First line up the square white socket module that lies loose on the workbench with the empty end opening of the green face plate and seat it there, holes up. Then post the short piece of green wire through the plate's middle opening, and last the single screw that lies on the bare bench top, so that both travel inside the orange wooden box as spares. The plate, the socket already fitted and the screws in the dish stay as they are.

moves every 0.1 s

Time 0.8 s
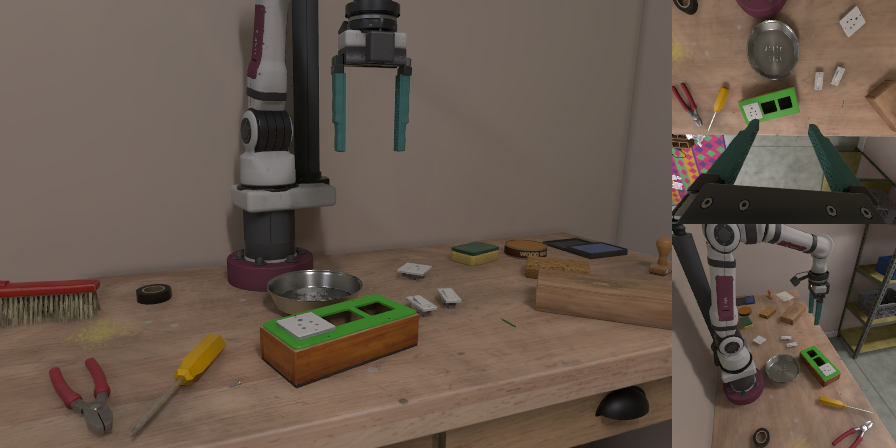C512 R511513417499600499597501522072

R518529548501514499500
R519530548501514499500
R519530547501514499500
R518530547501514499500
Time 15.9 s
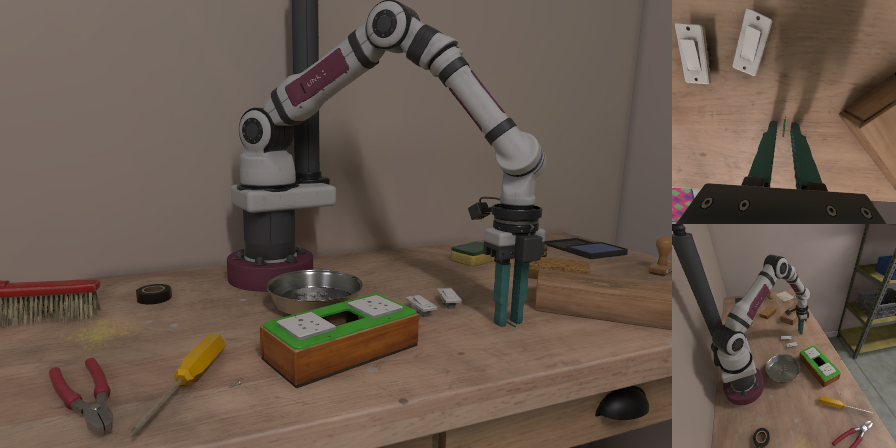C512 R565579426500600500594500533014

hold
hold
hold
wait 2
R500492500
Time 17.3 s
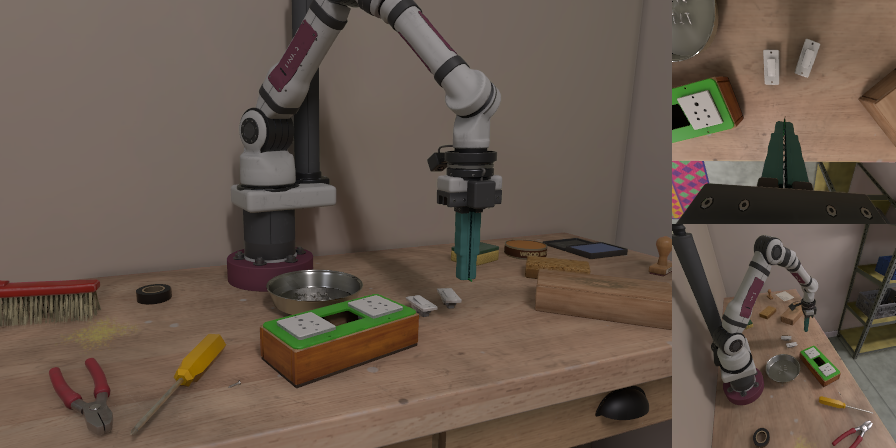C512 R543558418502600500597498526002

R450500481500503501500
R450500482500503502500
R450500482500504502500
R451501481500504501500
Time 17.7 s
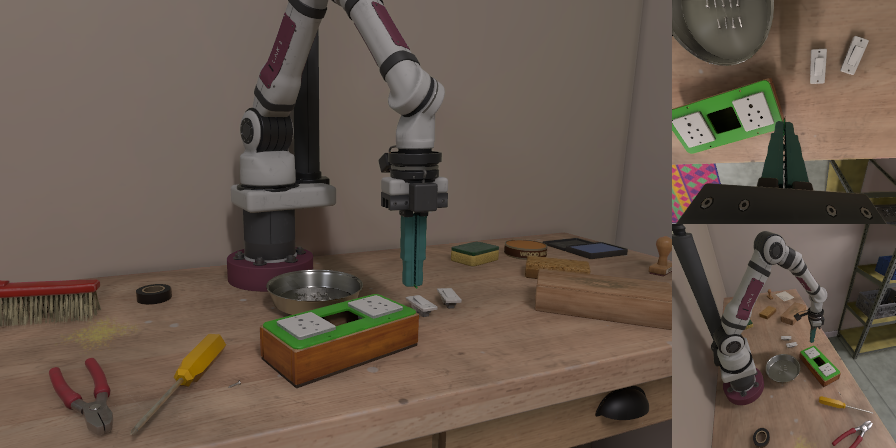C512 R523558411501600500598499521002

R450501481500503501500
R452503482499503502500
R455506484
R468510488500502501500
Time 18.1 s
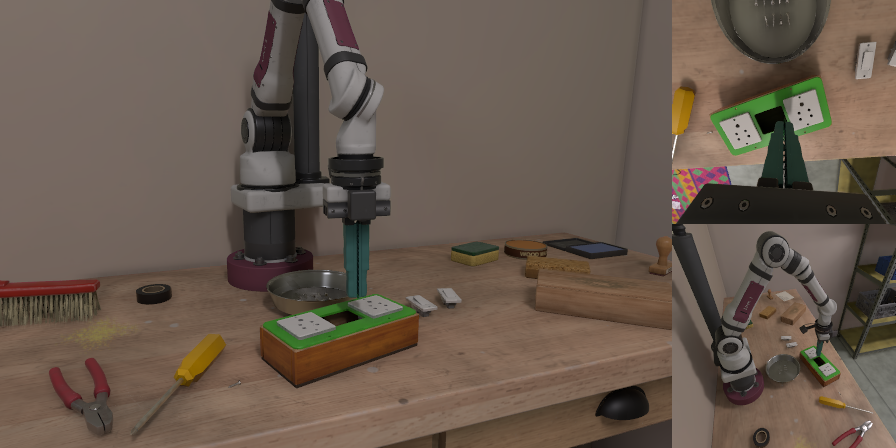C512 R505559405501600500598499518002

R482512493
R492509497
hold
R499501500
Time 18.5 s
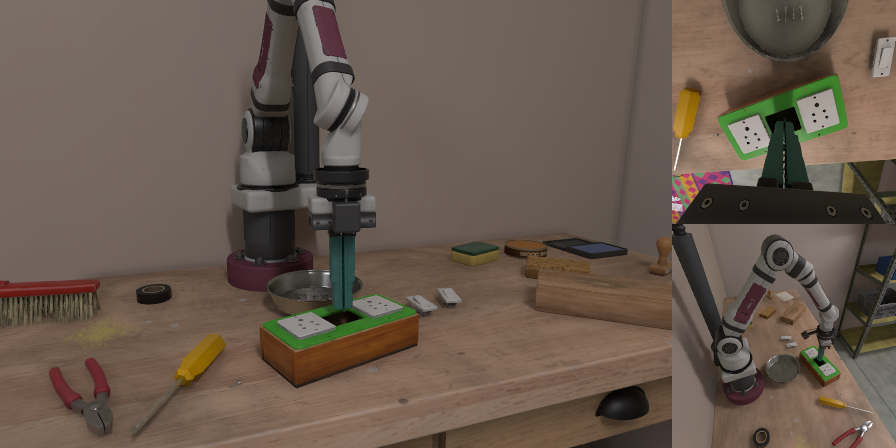C512 R501563403501600500599499516002

hold
hold
hold
R499508499
R499516499
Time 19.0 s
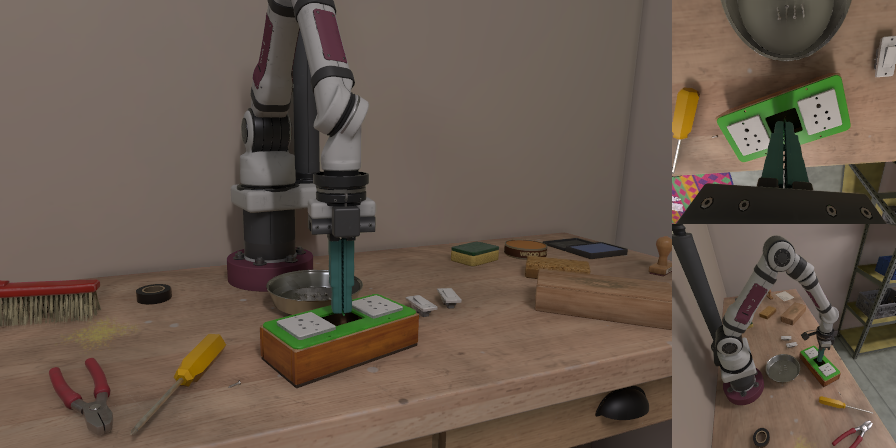C512 R500564403500600500599500517002

R499522500
R500524500
R500523500
R500519500499500500510
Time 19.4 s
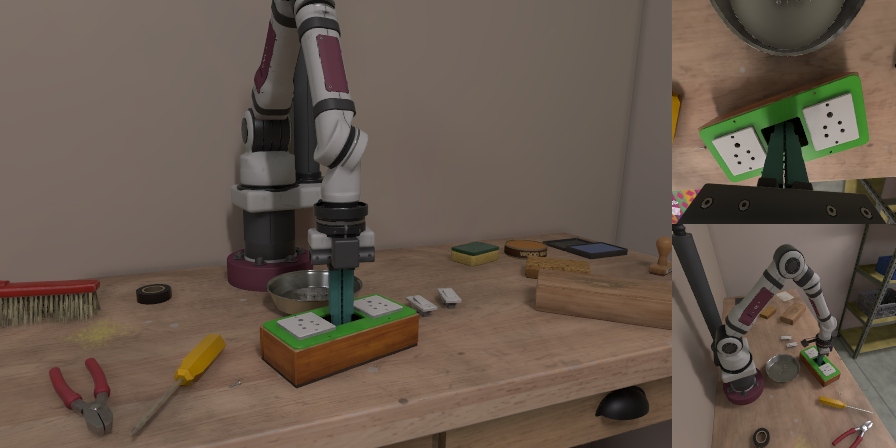C512 R500575403500600500599500517002

R500511500499500500507
hold
hold
hold
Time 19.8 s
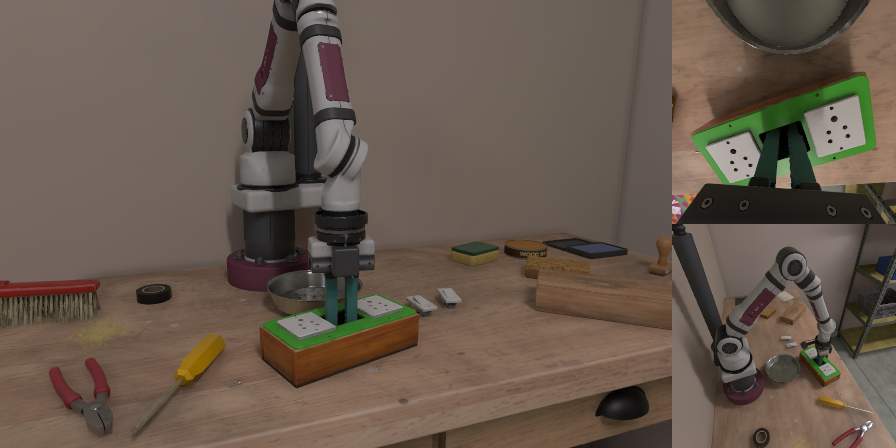C512 R500576403500600500599500516012

hold
hold
hold
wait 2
R500492500
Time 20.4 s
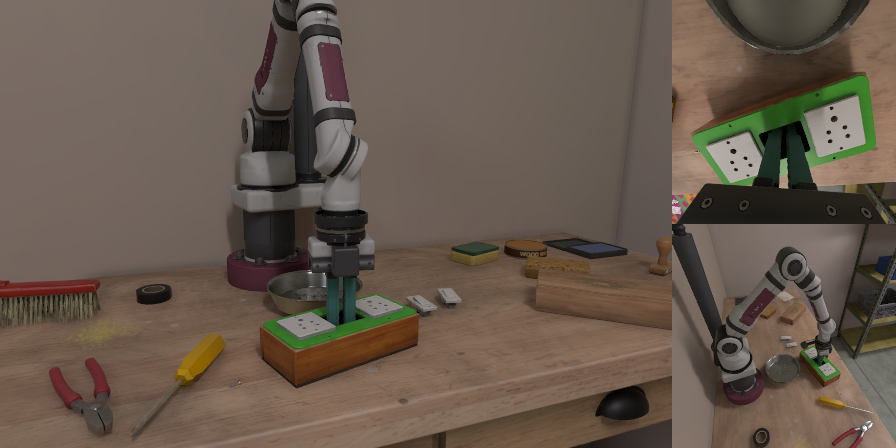C512 R500576403500600500599500517007

R500482500
R500470500
R499464499501501500500
R495468496501506500500
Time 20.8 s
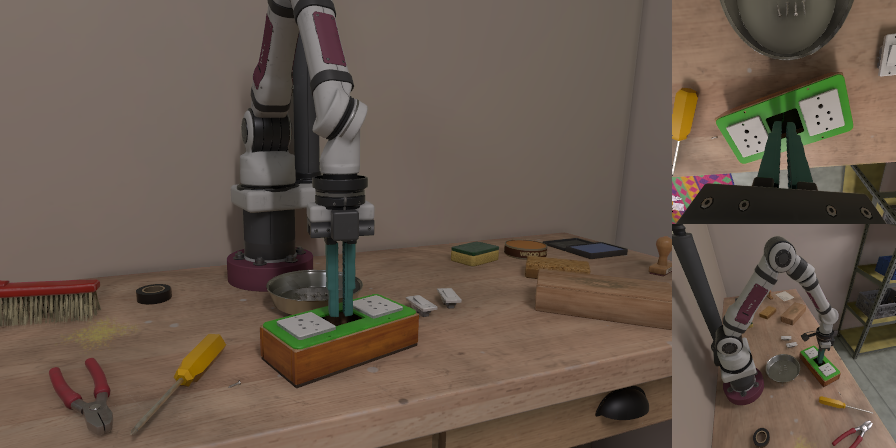C512 R500563402501600500599499515007

R489476493500511500512
R484485489500516501500
R481491486500519501500
R479496486500520500500
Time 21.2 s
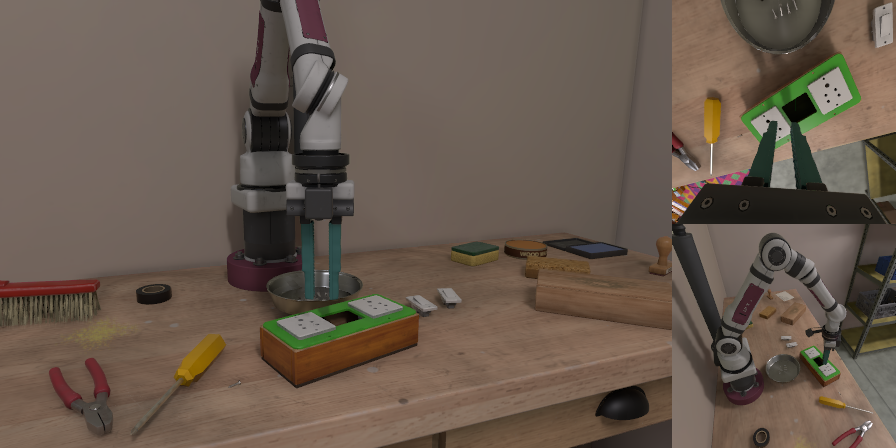C512 R493557398500600500600500491019

R478498485500520500500
R478500485500520500500
R478502485500520501500
R478503485500520501500
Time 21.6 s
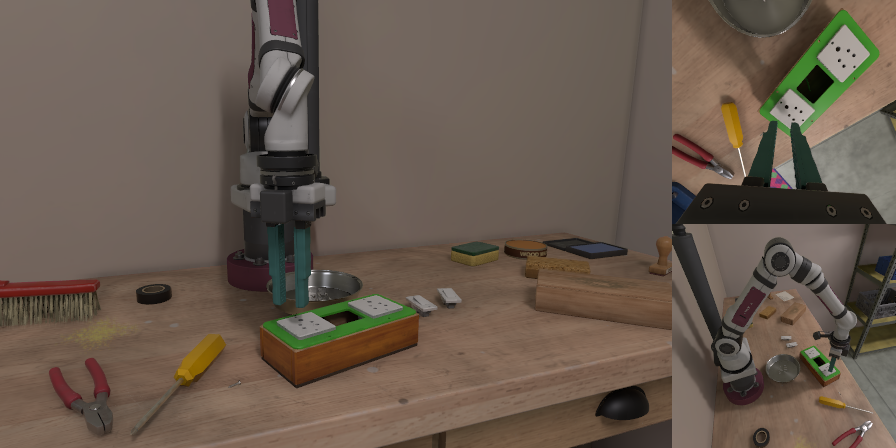C512 R483558391500600500592500462019

R479504485500519501500
R479505486499519500500
R479508486499520500500
R481511486500520501500
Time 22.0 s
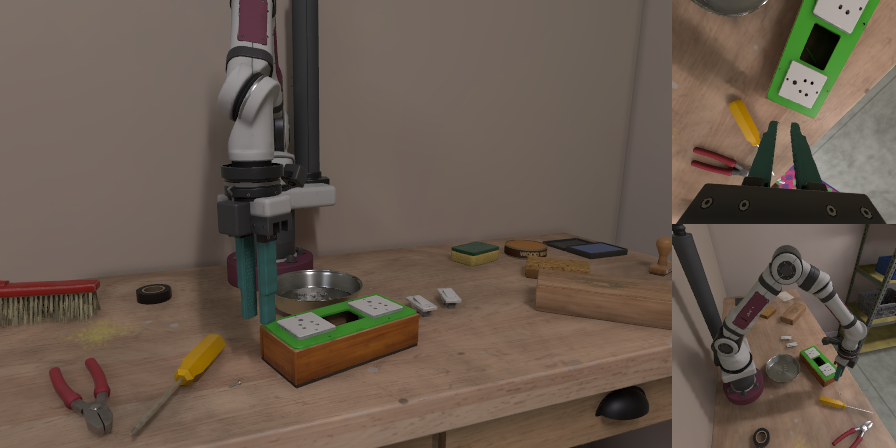C512 R474560386501600500578500437019

R483514488500520501500
R485518491499519500500
R489521493499517500500
R493521495500512501500
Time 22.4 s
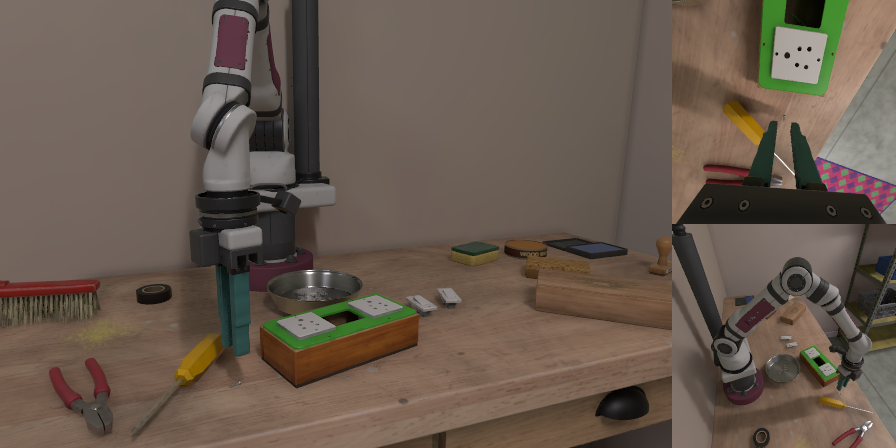C512 R469569382500600500558500419019

R497518498500506501500
R499510499499502500500
R500503500
hold
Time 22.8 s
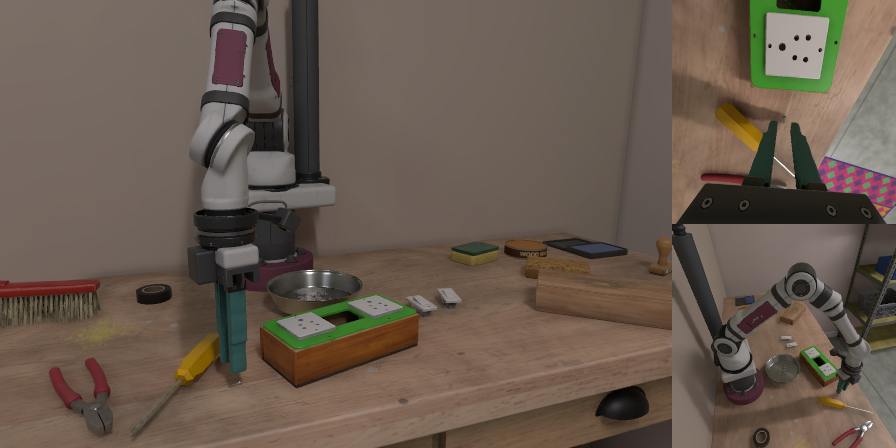C512 R468572381500600500556500417019

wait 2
R502508500500503500500
R503515501500505500500
R502516501500504500500
R501513500
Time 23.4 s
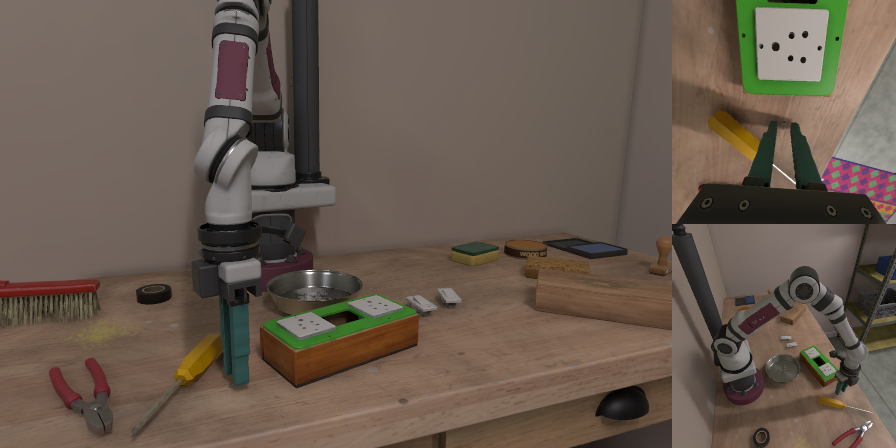C512 R469577382500600500551500414019

R500507499
hold
hold
R500500500500500500481
hold
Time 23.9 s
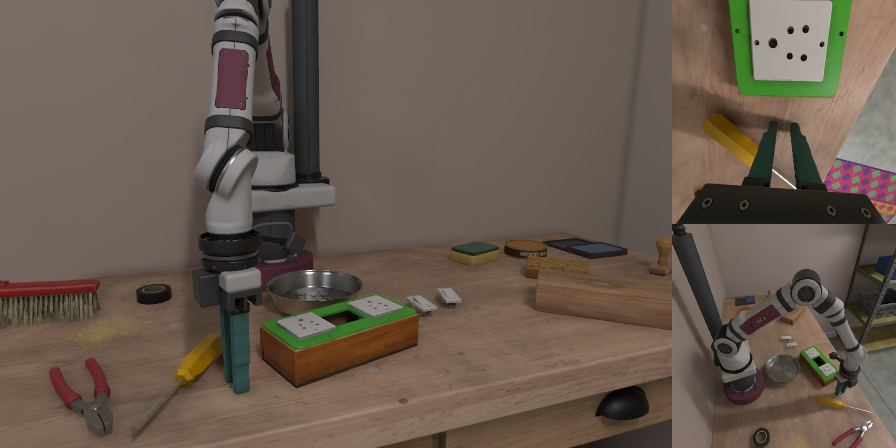C512 R469579382500600500551500414019

hold
hold
hold
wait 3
R500493500500499500500
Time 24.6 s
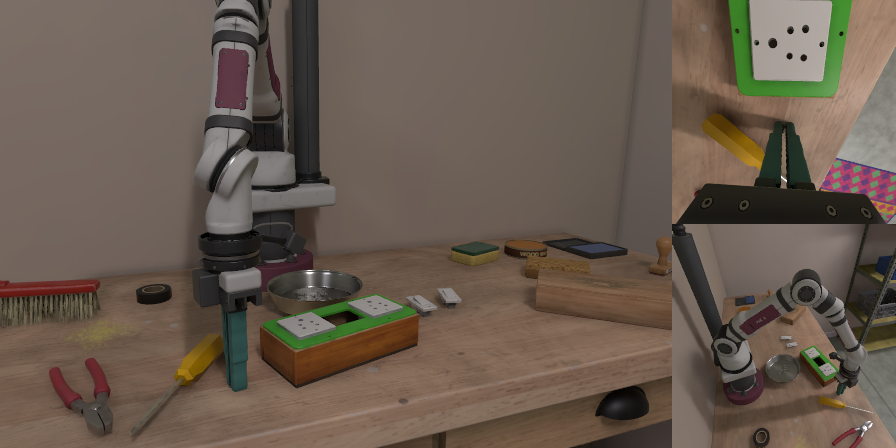C512 R469578382500600500551500414005

R500485501500497500500
R502479502500490500500
R504475502500484500500
R506475504501481500500
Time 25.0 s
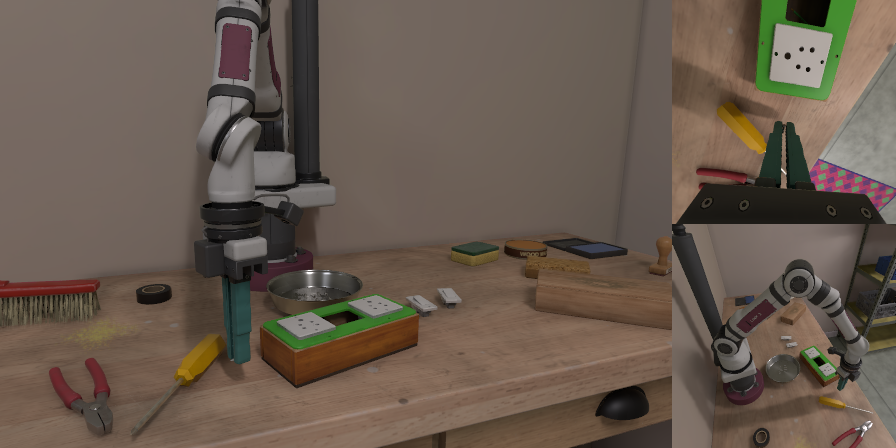C512 R470569382500600499565499424005

R509477507501480500500
R513479509500480500500
R516482511500480500500
R518487513501480500500
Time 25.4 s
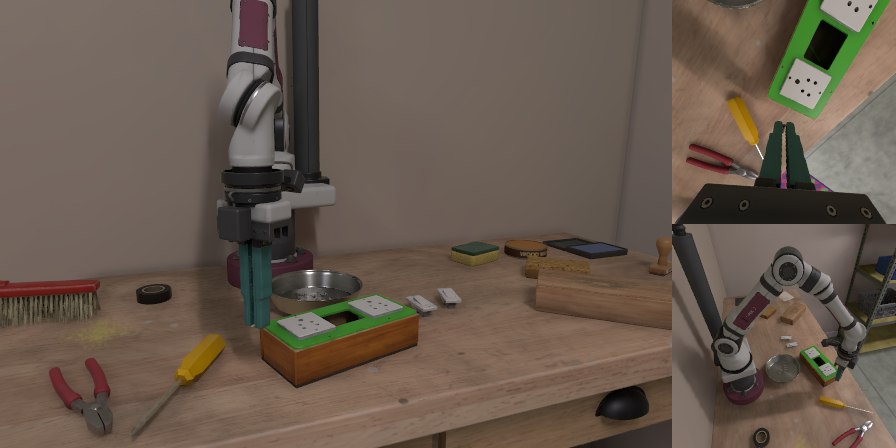C512 R476561386500600499584500446005

R520491514501480500500
R521494514501481500500
R521496515500481500500
R522498515500480499500
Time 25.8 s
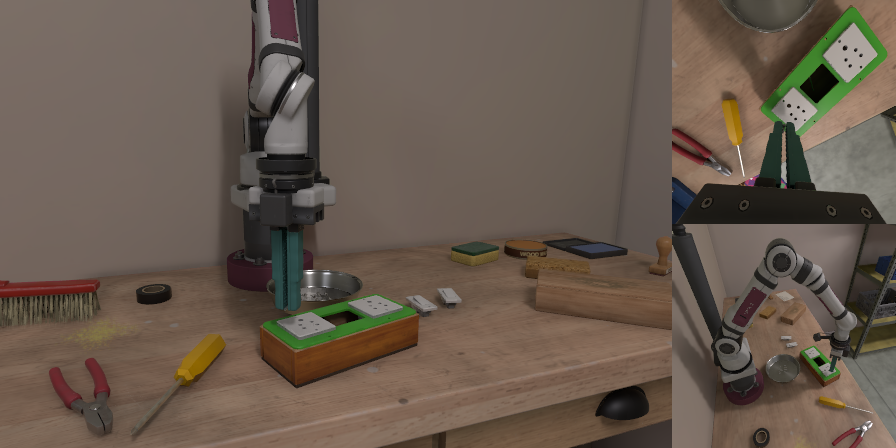C512 R485558392499600499596500473005

R522499516501480499500
R522501516501480500500
R522501515500481500500
R522503515500482499500
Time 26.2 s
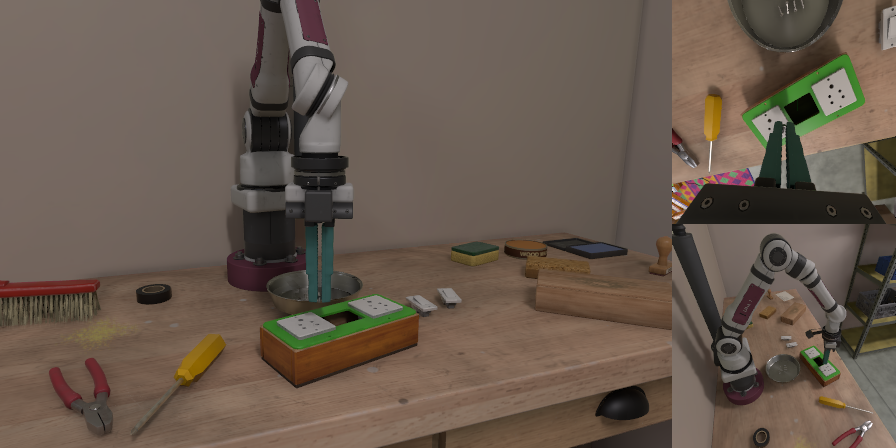C512 R493558398499600499600501498005

R520506514501484499500
R515510511501488499500
R510511507500493499500
R505507504500497500500
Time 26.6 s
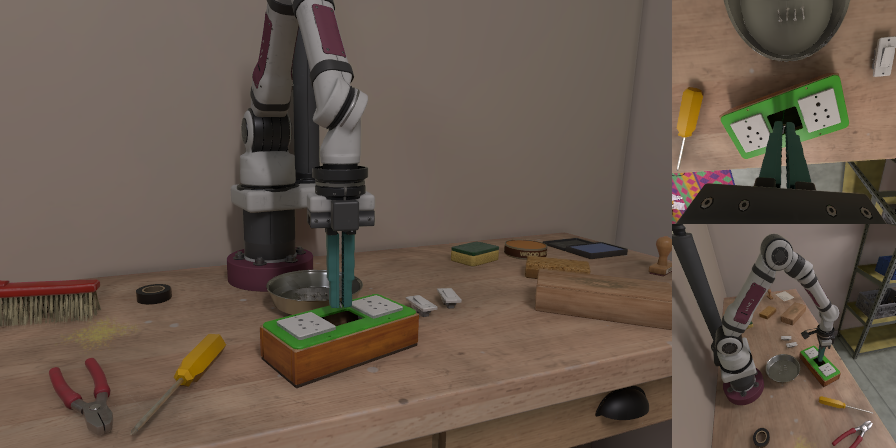C512 R500562403500600500599500517005

R502503501500499500500
hold
R500500500
hold
hold
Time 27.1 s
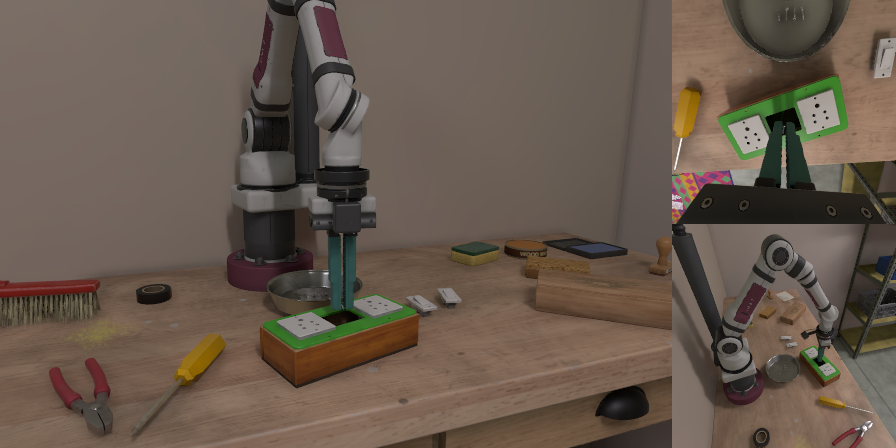C512 R500563403500600500599500517005

R500507499
R501516498
R501522499
R500524500
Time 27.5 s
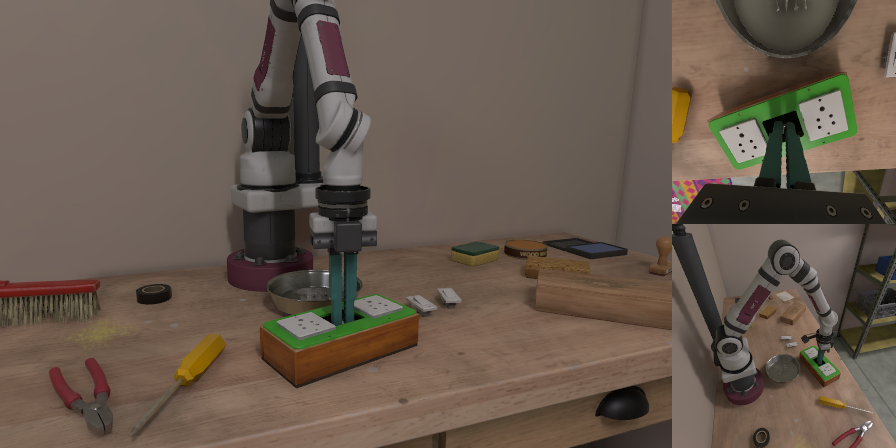C512 R501570403500600500599500517005

R500523500
R500519500500500500510
R500511500500500500505
hold
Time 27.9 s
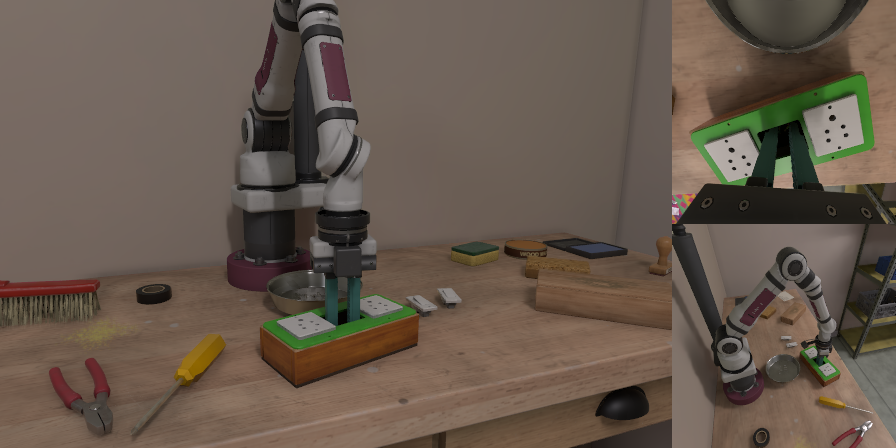C512 R501576403500600500599500517014

hold
hold
hold
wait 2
R500492500
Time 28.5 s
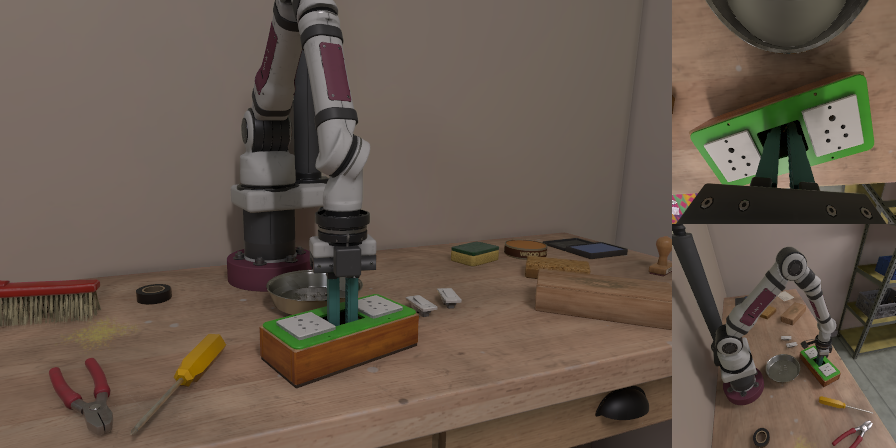C512 R501576403500600500599500517010

R500482500
R500469499
R500460500500500500540
R500455500500500500540
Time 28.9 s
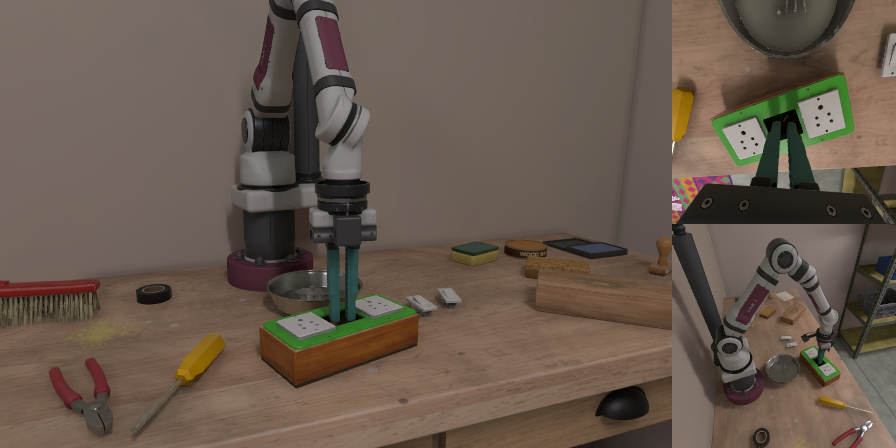C512 R501564403500600500599500517009

R500455500500500500540
R500454500500500500540
R500456500501500500540
R500465500501500501535
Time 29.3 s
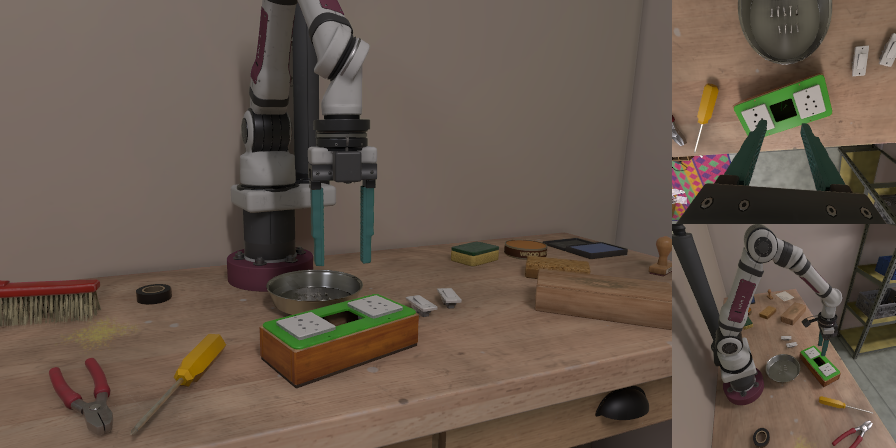C512 R501547403501600499599499517049

R500476500
R500488500
hold
R500500500
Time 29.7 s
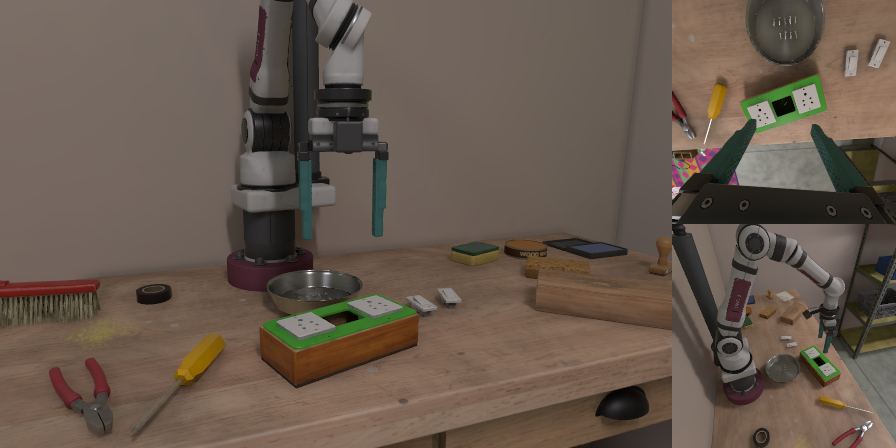C512 R501539403500600500599500517080

hold
hold
hold
hold
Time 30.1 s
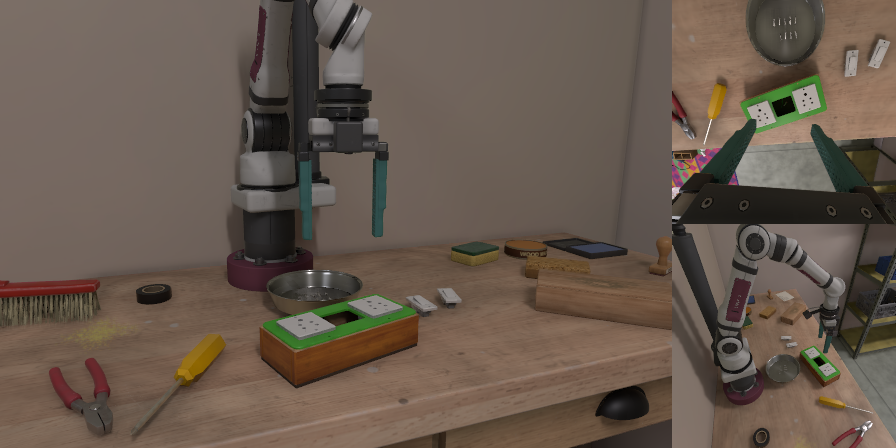C512 R501539403500600500599500517080

hold
hold
hold
hold
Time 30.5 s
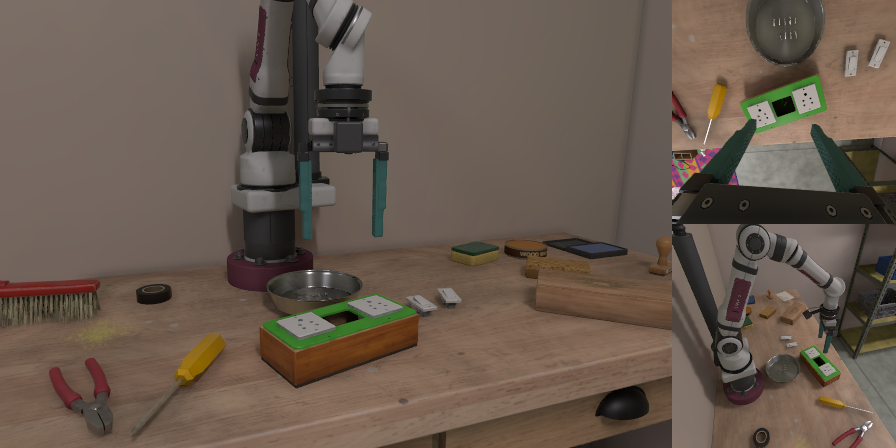C512 R501539403500600500599500517080

done
